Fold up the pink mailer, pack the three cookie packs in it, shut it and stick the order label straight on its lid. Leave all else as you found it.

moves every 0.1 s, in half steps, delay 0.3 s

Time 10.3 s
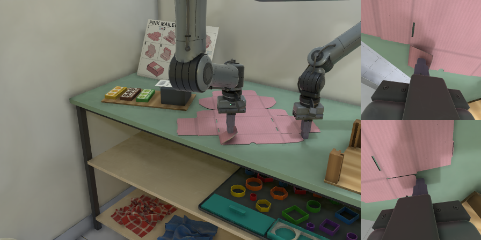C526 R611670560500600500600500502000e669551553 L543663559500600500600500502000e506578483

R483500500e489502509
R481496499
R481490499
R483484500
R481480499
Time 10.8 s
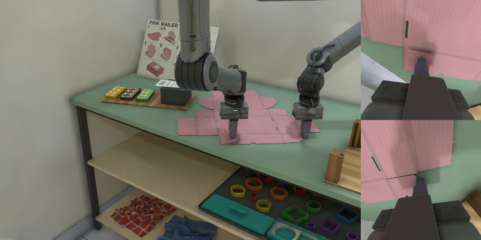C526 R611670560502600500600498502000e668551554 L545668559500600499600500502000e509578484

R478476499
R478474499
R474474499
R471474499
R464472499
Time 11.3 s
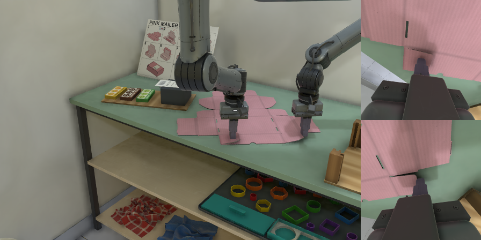C526 R611666560503600500600497502000e669550555 L545668559500600499600500502000e509579484

R460474498
R455478498
R451482497e481500513
R438490498
R429500496
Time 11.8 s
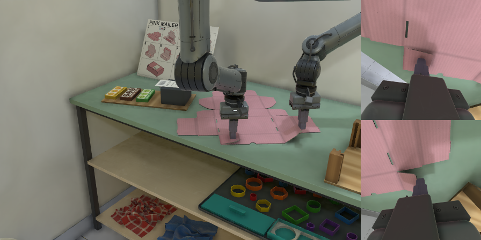C526 R607659560503600500600497502000e669549556 L545668559500600499600500502000e509579484

R439502496
R444508499
R447520499
R454532499e448518500
R466542500e453516496
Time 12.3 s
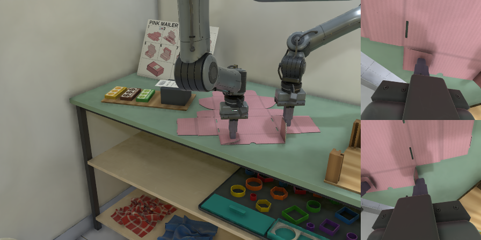C526 R592657559501600500600499502000e659552559 L545668559500600499600500502000e509579484

R477546501e461518492
R489536502
R502514501 L498520499
R519470501 L493500500
R532430500503500500536 L484476498
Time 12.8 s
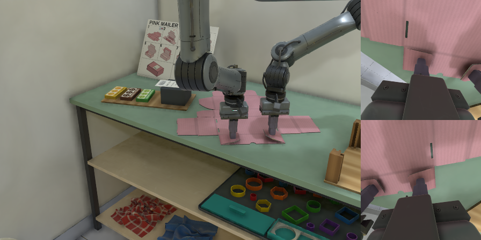C526 R580666559500600500600500502000e645557559 L545668559500600499600500502000e509579484

R527414497516500502500e555470512 L480454501
R514422490530500502500e551482497 L478444499504502501536
R522444483536500501500e553500474 L483436493516500502500
R530462482533500502500e555502468 L486432485528500502500
R524480487520500499500e536500481 L481444482536500501500
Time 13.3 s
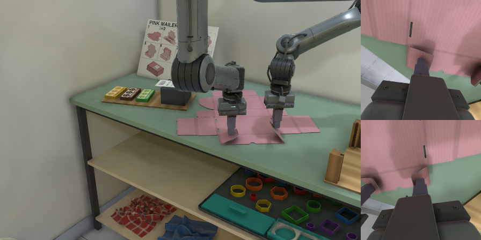C526 R585656559500600505600500502000e653554560 L542663559500600500600500502000e506579482

Re512500494 L473462483534500500500
L476480488522500501500
hold
hold
hold
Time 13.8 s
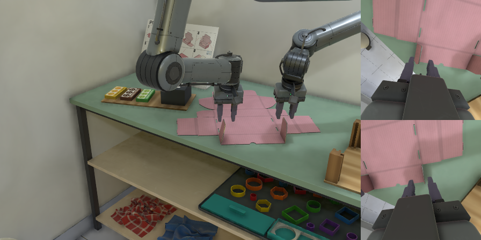C526 R589646556499596527600500502036e664554555 L537647555499597524600500502036e484573475

hold
hold
R507512500516500502500 L503512502514500500500
R519524501529502501500 L504524505529502501500
R520542507522502501500e476480534 L500544507522502501500
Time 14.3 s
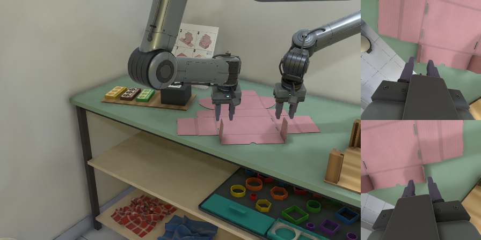C526 R589646556500596527600500502036e663554555 L536646555499596528600500502036e482572474

R506558519509500501464e470496518 L493558517507500500464
R497564525e465510507 L487564525
R493558520e471516496 L483560520
R495536511 L489536509
R499512502
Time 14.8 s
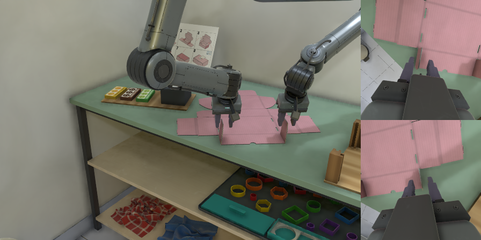C526 R592655558500591541600500501036e659551560 L536655557499591540600500501036e482572474

hold
hold
hold
R500500503484500498500 L502498504484500498500
R500496507468500500500 L501494508470500498500
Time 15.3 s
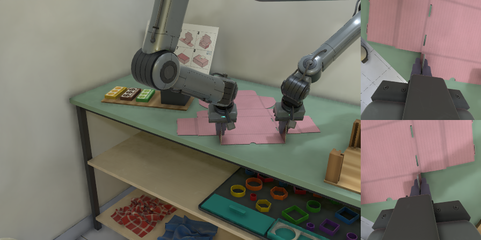C526 R591663561499591541600500501007e655553560 L533663560499591541600500501006e483573476

R500496510463500501500 L502494511464500499500
R500496510461500499500e502504497 L502494511464500499500
R500496510461500499500e487500508 L500494510462500498500
R500496510461500499500e478496514 L500496510462500498500
R501498508461500499500 L500496510461500499500
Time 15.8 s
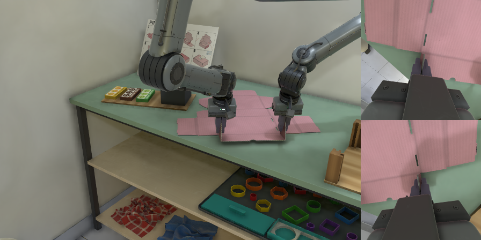C526 R591662562500598521600500501007e660555556 L533662562499598520600501501006e487575479

R500498510461500499500 L500496510461500499500
R500498510462500498500 L499498512462498498500
R500500510467500498521 L500498510464498499521
R501500506478500499500 L501500506478500499500
L502500501
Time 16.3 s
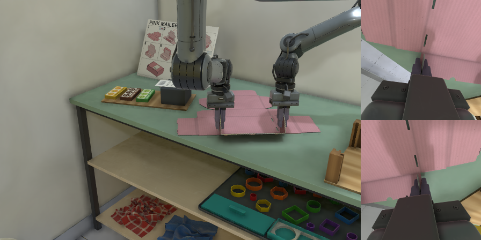C526 R591660565500599485600500501007e654554560 L533661564500599486600500501006e506579488

L500500497497500500500
hold
L500500503
R500492500 L500494500
R500456500 L501456498
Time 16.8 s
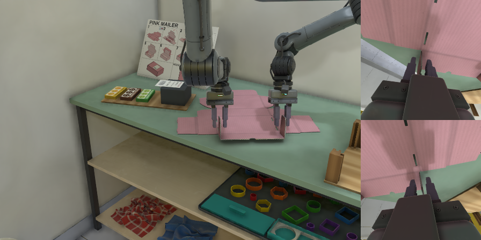C526 R591660566500596472600500501028e648554562 L533660565500596472600500501027e512580497

R500420503503500500500 L499422502503500500500
R506428512514500500500e542470513 L495430511516500499500
R511456520527500500472 L488456521527500500472
R522480542529500501500 L474478540528500502500
R535492569523500502500 L460492567523500502500
